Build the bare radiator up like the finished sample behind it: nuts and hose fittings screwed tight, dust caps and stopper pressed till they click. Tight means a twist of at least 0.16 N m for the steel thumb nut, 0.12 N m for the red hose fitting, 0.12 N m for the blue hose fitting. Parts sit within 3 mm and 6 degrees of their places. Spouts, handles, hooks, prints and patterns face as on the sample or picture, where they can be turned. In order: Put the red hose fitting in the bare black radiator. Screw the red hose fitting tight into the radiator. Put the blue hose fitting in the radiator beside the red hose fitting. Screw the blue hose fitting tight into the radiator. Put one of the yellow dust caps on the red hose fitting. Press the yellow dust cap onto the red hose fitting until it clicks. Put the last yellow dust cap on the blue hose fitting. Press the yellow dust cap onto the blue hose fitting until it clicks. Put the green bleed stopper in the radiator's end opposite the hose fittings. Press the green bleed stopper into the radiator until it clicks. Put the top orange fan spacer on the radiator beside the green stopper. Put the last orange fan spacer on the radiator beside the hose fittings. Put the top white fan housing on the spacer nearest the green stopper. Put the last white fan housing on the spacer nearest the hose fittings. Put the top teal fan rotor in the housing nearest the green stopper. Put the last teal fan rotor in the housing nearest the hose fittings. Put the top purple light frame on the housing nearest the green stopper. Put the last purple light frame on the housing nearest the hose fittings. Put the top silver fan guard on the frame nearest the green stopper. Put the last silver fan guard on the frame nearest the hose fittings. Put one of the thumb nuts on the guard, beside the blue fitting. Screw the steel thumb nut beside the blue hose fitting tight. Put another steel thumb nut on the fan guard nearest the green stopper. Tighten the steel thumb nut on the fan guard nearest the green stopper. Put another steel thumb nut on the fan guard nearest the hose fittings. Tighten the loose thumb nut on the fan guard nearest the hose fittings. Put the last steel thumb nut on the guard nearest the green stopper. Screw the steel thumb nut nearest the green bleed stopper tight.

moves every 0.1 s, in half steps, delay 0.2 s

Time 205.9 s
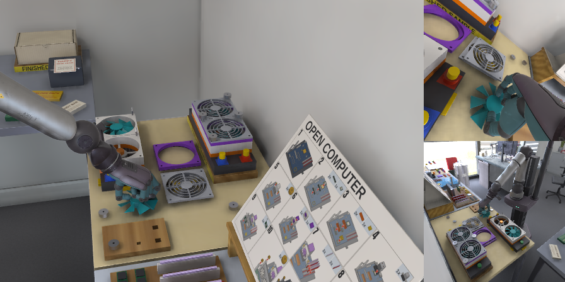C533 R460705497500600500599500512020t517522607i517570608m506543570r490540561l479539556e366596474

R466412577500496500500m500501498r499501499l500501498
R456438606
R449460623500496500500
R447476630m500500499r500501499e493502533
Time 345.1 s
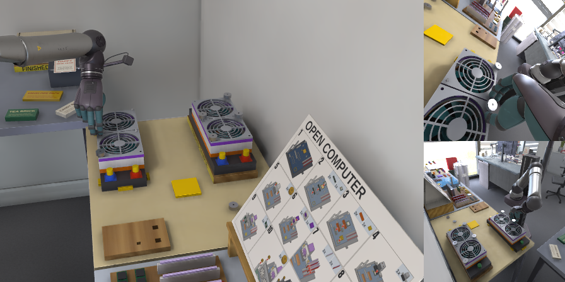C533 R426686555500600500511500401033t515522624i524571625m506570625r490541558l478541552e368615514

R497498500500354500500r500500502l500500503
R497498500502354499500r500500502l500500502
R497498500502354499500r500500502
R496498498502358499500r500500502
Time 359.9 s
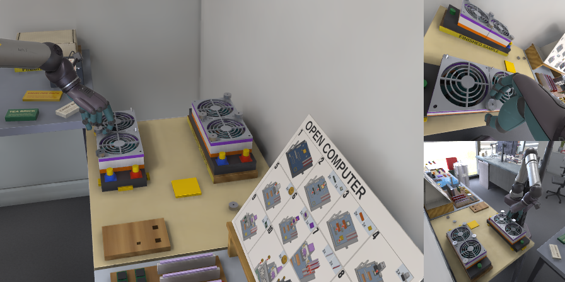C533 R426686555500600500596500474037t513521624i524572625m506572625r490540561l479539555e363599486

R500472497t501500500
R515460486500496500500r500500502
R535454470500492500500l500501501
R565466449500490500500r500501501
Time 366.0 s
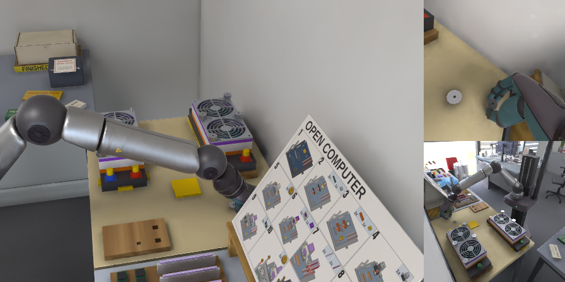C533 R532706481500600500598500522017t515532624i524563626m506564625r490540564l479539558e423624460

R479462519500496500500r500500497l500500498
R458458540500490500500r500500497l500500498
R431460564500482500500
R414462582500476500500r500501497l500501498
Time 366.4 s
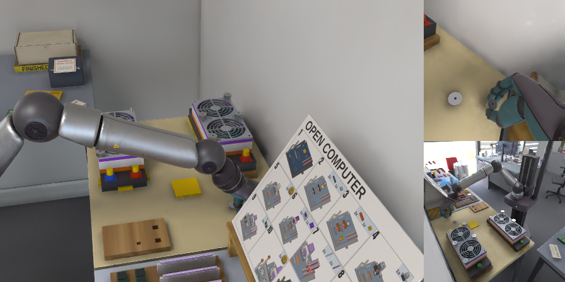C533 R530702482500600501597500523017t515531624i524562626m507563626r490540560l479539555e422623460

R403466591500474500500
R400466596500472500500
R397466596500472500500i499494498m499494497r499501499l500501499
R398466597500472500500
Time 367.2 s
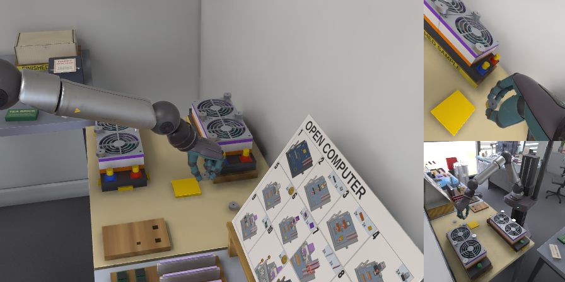C533 R500691511501600500587499549017t515531624i524562626m506563625r490541557l478541552e403607463

R399466595501472502500
R400466596500472500500
R397466596500472500500
R399466595500474500500
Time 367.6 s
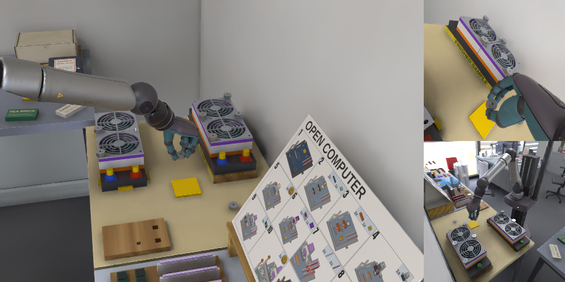C533 R484686527500600501579499562016t515531624i525562626m506563625r490542556l478542551e394603465

R399466595500474500500
R400470593501474502500
R403476591501472502500
R412486582501472502500
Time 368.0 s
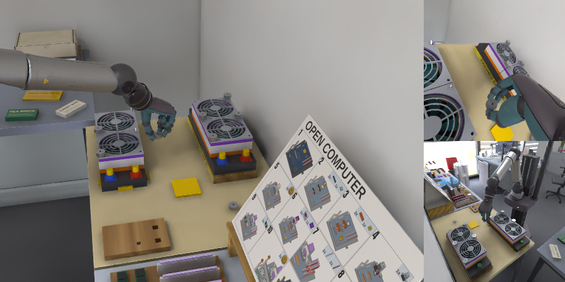C533 R469681541501600500570499572016t515531624i525562626m506563625r490542556l478542551e387600467

R434502562500476500500
R457514539500482500500
R478514517
R489508506
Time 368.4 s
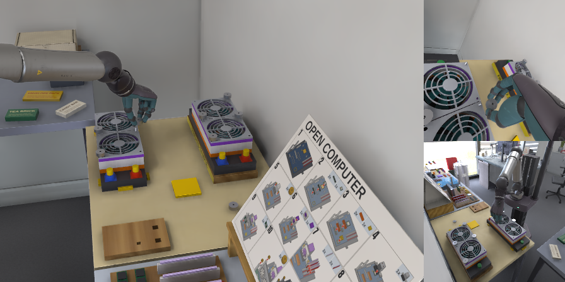C533 R455679555500600501558499582016t515531624i525562626m506563625r490542556l478542551e384599469

hold
hold
hold
hold
R500498497
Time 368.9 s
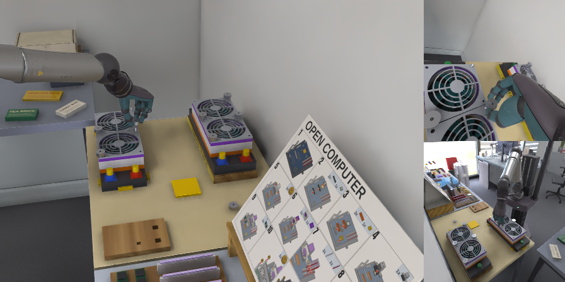C533 R452681557500600500554500584016t515531624i525562626m506563625r490542556l478542551e385599469

R502498496
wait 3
R499506496500500503500
R498512494
R498518494
R499520496
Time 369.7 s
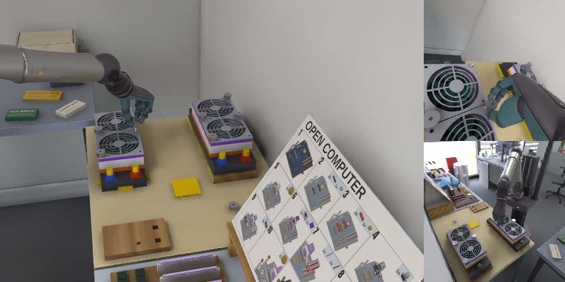C533 R452681557500600500554500584016t515531624i525562626m506563625r490542556l478542551e385600469

R499520496
R500518497
hold
Rt502513497i498493498m501495499r500501500
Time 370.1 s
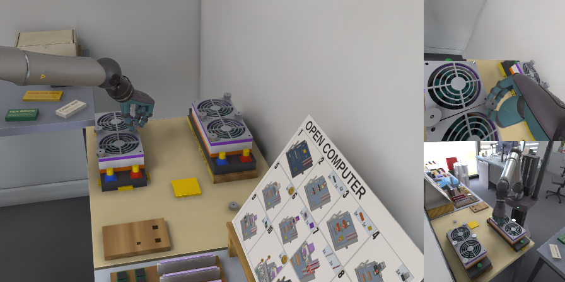C533 R452684557499600500554501584016t515531624i525562626m506563625r490542556l478542551e387600470

hold
hold
hold
R498502497498522501500
R498502497498548501500
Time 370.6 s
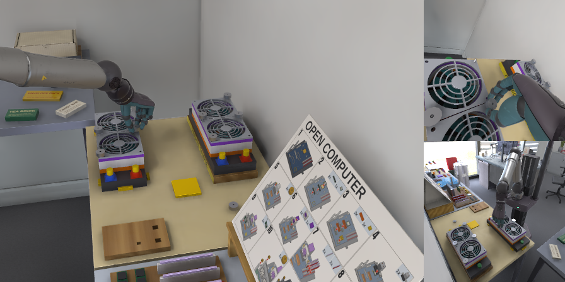C533 R452686557499600500554501584017t516531625i524563626m507563626r490543556l478542551e387600470

R498500497499572498500
R498500497499586498500
R498500497500596497500
R499500498500606497500
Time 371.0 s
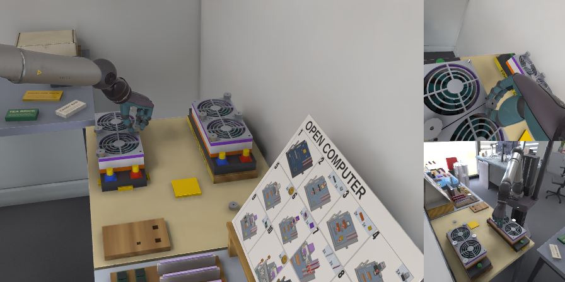C533 R452686557498600500570501571017t516531625i524563626m507563626r490543556l478542551e382599474

R499500498499614496500
R500500497498622497500
R500500497498628497500
R500500497499632498500
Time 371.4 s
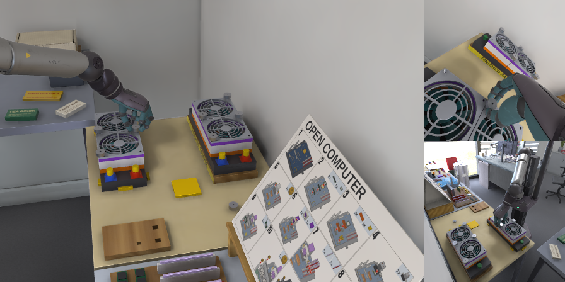C533 R452686557498600500597501523017t516531625i524563626m507563626r490543556l478542551e374600484

R499498496499634498500
R499498496499634498500
R499500496499634498500
R499500496497634500500
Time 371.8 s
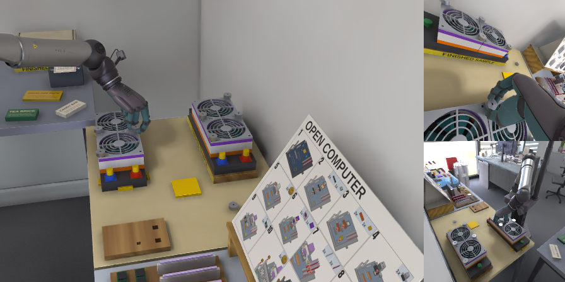C533 R452686557499600501588501453017t515530625i524562626m507562626r490543556l478542551e374607500

R499500496497628500500
R499500496498592501500
R499498496498552501500
hold
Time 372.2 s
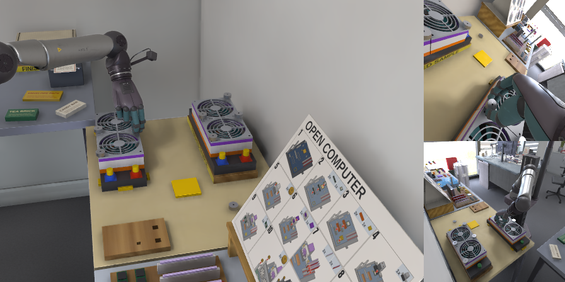C533 R452686557500600501533500406017t515530625i524561626m507562626r490543556l478542551e382621516

hold
Rt503514496i499495499m499496498
hold
Rt501507498i499497499m500498499
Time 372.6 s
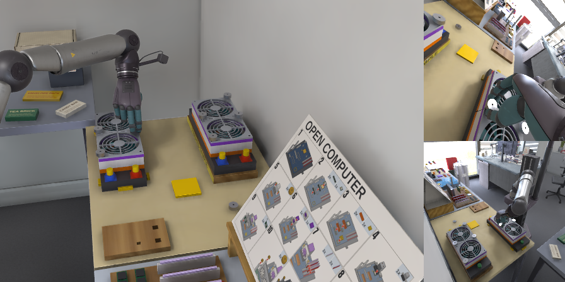C533 R452686557500600500511500401017t515530625i524561626m507562626r490543556l478542551e387627519

Rt499500500i500500499m501500500
R500498497500488500500t500498500i500502500m501502500
R500498497500470500500t500496500i500504500m500505500
R499498498500440500500t501492499i500510500m500511500r500499502l500499501e464452470
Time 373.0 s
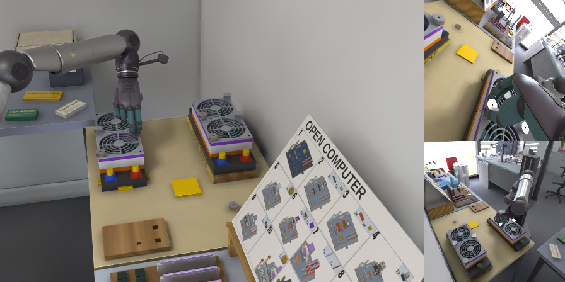C533 R452686557500600500511500401018t515529625i524562626m507563625r490543556l478542551e387627519

R499498498500406500500t501492499i500509500m500508500r500500504l501498505
R499498498500378500500t500495500m500505500r500499503l500499503
R496498498502364499500t500499500r500498506l501499505
R496498498502358499500t500501500r500498505l500499504
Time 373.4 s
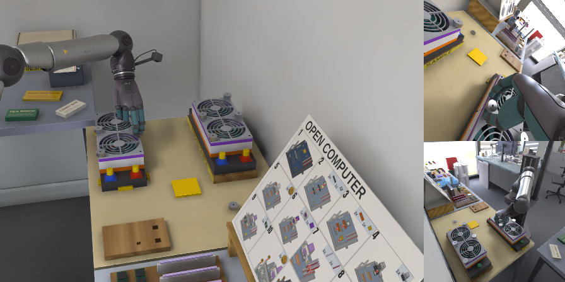C533 R453686557500600500537500407034t515522625i524570626m507572626r490542558l478541553e382620515

R496498498502356499500r500499505
R496498498502356499500r500500502l500499502
R496498498502358499500r500500502
R496496498500366497500l501500501
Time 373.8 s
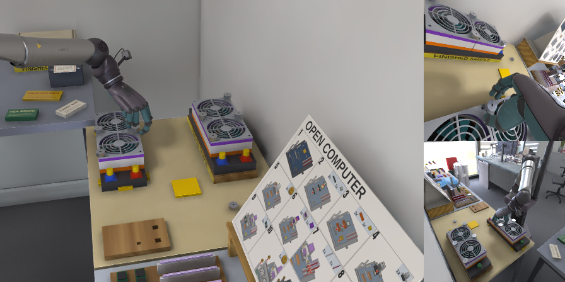C533 R453686557499600500587501451037t515521624i524572626m507573625r490540564l478539558e374606499

R499496498502380499500
R500496497503392498500
R503496498503400498500
R503496498503402498500
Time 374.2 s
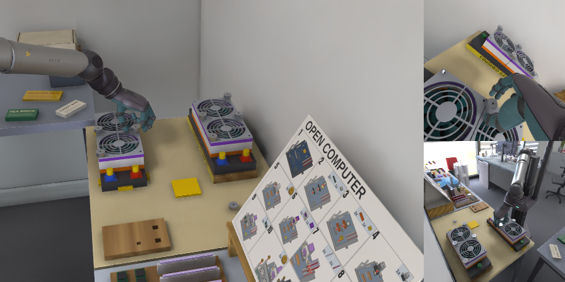C533 R452686557499600499594502535037t515521624i524572626m507573625r490540566l479539559e375599483

R503496498503402500500
R502496499503394500500
R500494497504382502500
R499492498504370502500
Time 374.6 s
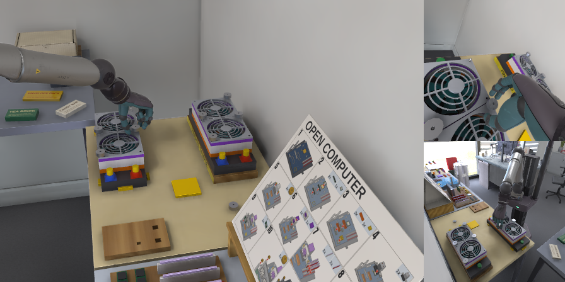C533 R452686557500600498560501580037t515521624i524572626m507573625r490540566l479539559e384600473

R494492499504362502500i501497499
R490494500504356505500i502495499
R486496498502354506500i504494499
R482502496499350506500i506493499
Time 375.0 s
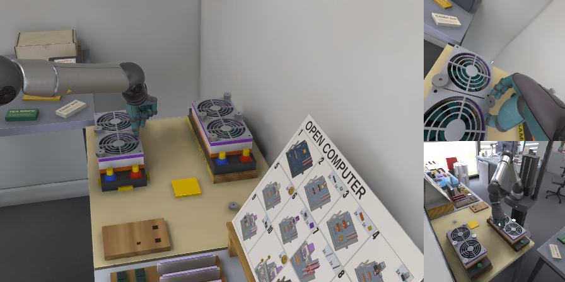C533 R454686557501600498507502600039t515521624i521577626m507573625r490540566l479539559e403608465

R479508493497350505500i507494500
R476514489494360505500
R495506491497386502500i502501501
R501504494497420502500i499503500
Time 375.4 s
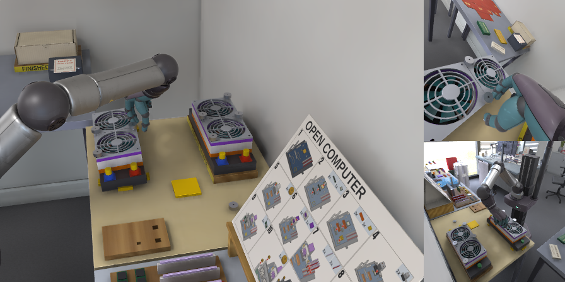C533 R453685558501600501425500567035t515521624i523569625m507573625r490540566l479539559e422624472

R500502497497454502500i499503500
hold
hold
hold
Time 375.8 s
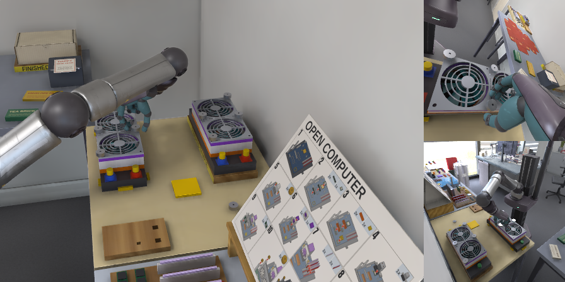C533 R452685557500600501402500520036t515521624i524571625m507573625r490540566l479539559e426636485

hold
Rt500506500i500495500m500494500
R500498497502502499500t500512500i500489500m500488500
R500498497502506499500t500512500i500489500m500488500
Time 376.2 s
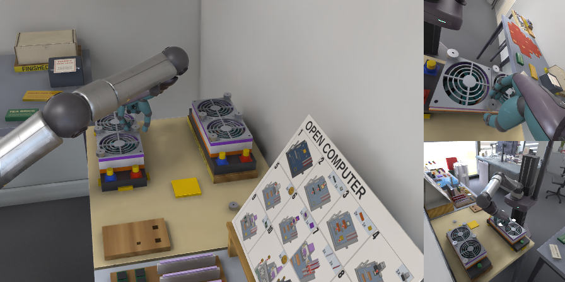C533 R452686557500600500401500517036t515521624i524572625m507573625r490540566l479539559e427637487

R499498496502512499500t500506500i500494500m500495500
R498498497500530500500t500503498i499500499m499499498r500500499
R500498497500554500500t501508497i499499499m499497498r500500497l500500498
R499498498500586500500t502511496i499498498m499496497
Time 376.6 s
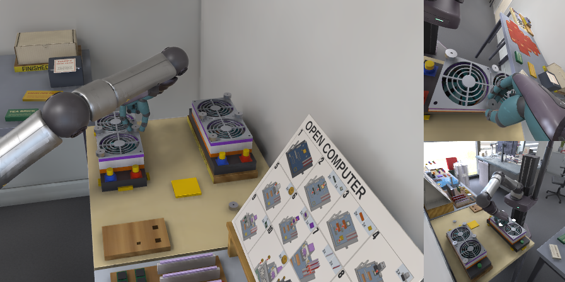C533 R452686557500600500402500521019t515529625i524563626m507563626r490540566l479539559e426636486

R498496497500612500500i499497499r500500497l501500497
R498496497502630499500i499495499m500495499r500500497
R498496497502638499500t501510498r500500497l501501498
R498496497502640499500r500500497l500500498
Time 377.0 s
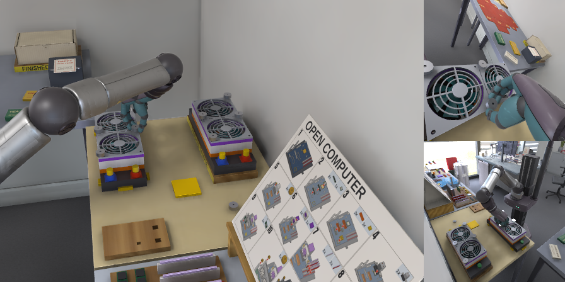C533 R452686557500600499423501564018t515530624i523564625m506563624r490540563l479539557e424628475

R499496498502640499500m500496498r500500497l500500498
R500498497502640499500l500500498
R500498497502636499500r500501497l500501498
R500498497502626499500
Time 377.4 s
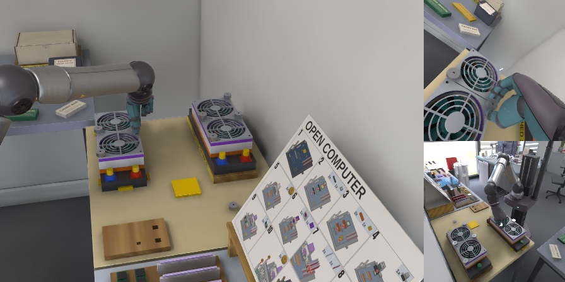C533 R452686557500600498491502600018t515530624i523563625m506562625r490540559l479539554e408611464

R499496498503614498500
R499496498502606496500t501510497r499501499l500501499
R499496498500602497500
R499496498500600497500
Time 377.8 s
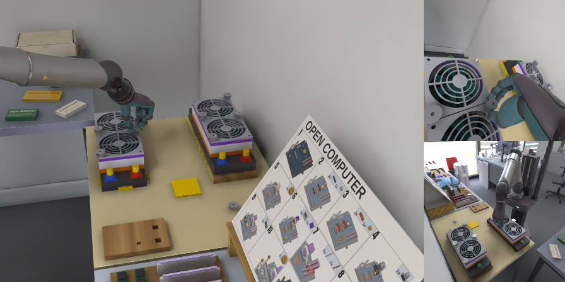C533 R452686557499600499558502581017t515530624i523563625m506563625r490541557l479540552e387600471

R500496497500604497500r500501499l500501499
R500496497500614497500e466516573
R502496499500626497500
R502496499500634497500
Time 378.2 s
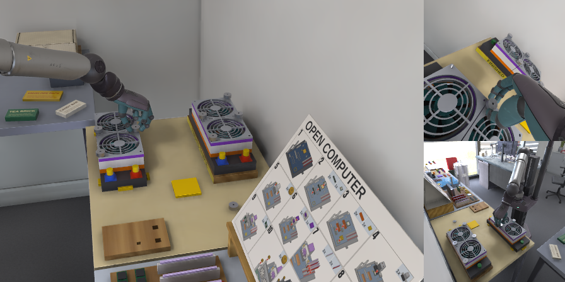C533 R452686557499600499593501537017t515531624i523563625m506563625r490542556l478542551e375599481

R502496499500640497500
R500496497500642497500
R500496497499642498500
R500496497500642500500
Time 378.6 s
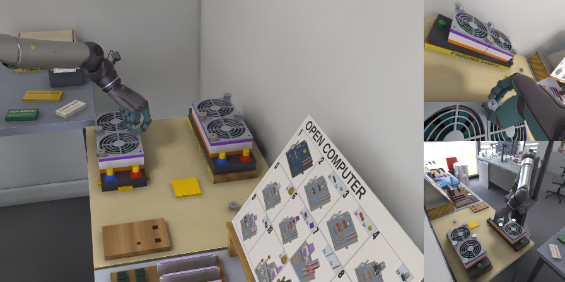C533 R452686557499600500593501464018t515529624i523562625m506562625r490542556l478542551e373604496

R500496497500634500500
R499498496501616502500
R499498496500588503500
R499498496500554503500
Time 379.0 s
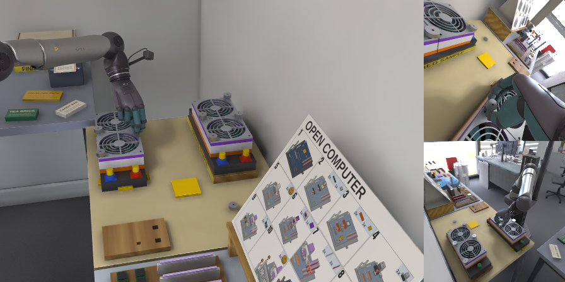C533 R452686557501600500541500409018t514529624i523562625m506562625r490542556l478542551e379618513

hold
hold
Rt501512497i500497499m500497499r500501500
hold
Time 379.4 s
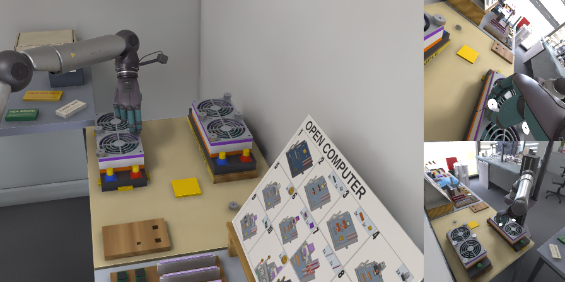C533 R452686557501600499511499401018t514529624i523562625m506562625r490542556l478542551e387627519

Rt501511497m500498499
Rt501505499i500499500m500499500
R500498497503498500500t500499500i499500500m500501500r500499500
R500498497503484500500t500497500i500503500m500503500
R499498498502464503500t500496500i500505500m500505500
R499498498501432502500t500493500i500508500m500508500r500499502l500499501
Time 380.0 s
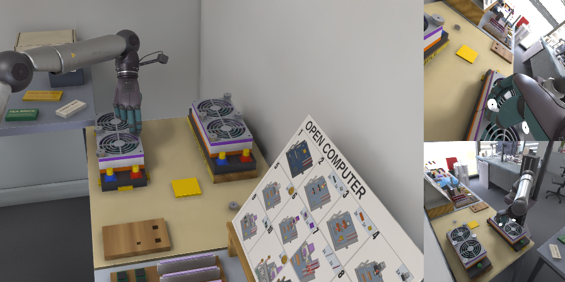C533 R452686557501600499511499401020t514528624i523563625m506563625r490543556l478542551e387627520

R499498498501400502500t501495500i500507500m500507500r500498506l501498505
R499498498500374500500l500499503
R499498498500362500500l501498505e448406398
R499498498500356500500r500500502l500499504
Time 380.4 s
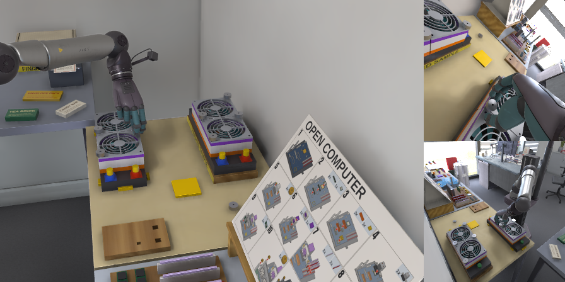C533 R452686557500600500548500412034t515522624i524571625m506571625r490540560l478540554e381620515

R497498500500356500500r500500502
R496498498502356499500r500500502l500500502
R494498499502360499500r500500502
R496498498502368499500r500500502l501500501
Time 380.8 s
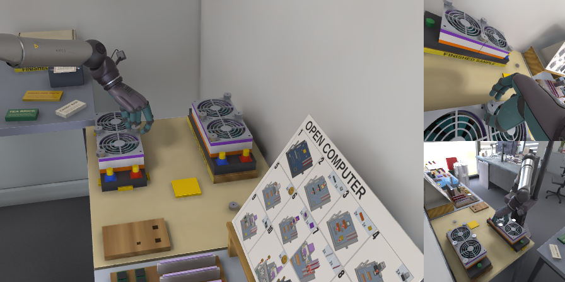C533 R453686557499600499596501473036t515521624i524572625m506572625r490540563l478539558e374606498

R498498497502382499500r500500502
R500496497503392500500
R500496497503398500500
R503494498504402499500
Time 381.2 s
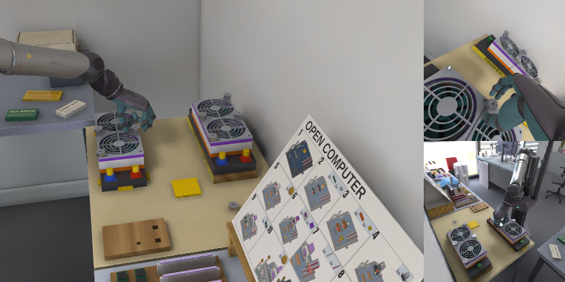C533 R452686557499600498590502544036t515521624i524572625m506572625r490540566l479539559e375599482

R503496498504402499500
R502494499504394499500
R502494499504384502500
R499492498504372502500
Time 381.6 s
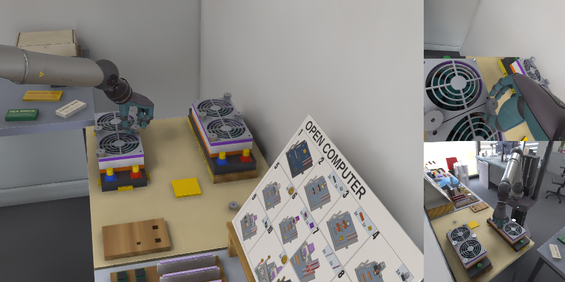C533 R452686557500600498558502581036t515521624i524572625m506572625r490540566l479539559e385600472

R494492499505364503500
R490494500504356505500
R484498500501354504500i505495500
R482504496499352506500i506494500
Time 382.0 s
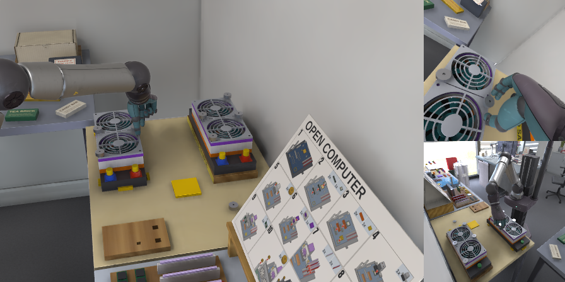C533 R454685557502600499486501599038t515521624i519576625m506572625r490540566l479539559e404608465

R478508492497350505500i507495500
R477516487494362505500i508498501
R494506492497388502500i503502500
R499502496497424502500i499503500
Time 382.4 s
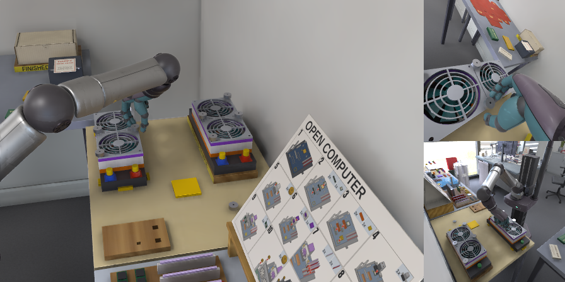C533 R453685558501600501424500565034t515521624i522569625m506572625r490540566l479539559e422625472

R500500497497458502500
R500498497498482501500
hold
hold
